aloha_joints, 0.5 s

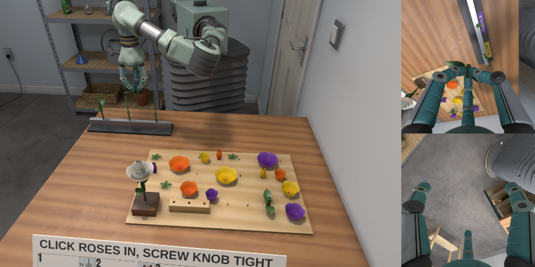R joints -1 136 8 108 -74 97 79, 348 -400 343, 0 0 -100, 0 100 0, 142, tips 0 -82 147, 71 41 147, -71 41 147. L joints 98 67 -75 113 -135 143 -114, 406 372 232, 1 3 -100, -27 -96 -3, 6, tips 0 10 146, 10 -6 147, -9 -5 146. Torso joints 312. Base. Camera 492 1307 672, -28 -76 -58, -94 34 0
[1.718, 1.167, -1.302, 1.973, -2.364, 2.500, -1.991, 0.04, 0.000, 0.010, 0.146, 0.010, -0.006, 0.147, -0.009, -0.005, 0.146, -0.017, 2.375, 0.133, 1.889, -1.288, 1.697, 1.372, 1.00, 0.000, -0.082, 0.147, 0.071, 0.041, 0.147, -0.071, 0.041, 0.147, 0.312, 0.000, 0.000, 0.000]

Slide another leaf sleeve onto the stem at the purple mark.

[1.691, 0.968, -1.316, 1.940, -2.312, 2.398, -1.823, 0.00, 0.000, 0.002, 0.142, -0.001, -0.001, 0.141, 0.001, 0.001, 0.140, -0.013, 2.374, 0.132, 1.893, -1.288, 1.697, 1.374, 1.00, 0.000, -0.082, 0.147, 0.071, 0.041, 0.147, -0.071, 0.041, 0.147, 0.313, 0.000, 0.000, 0.000]
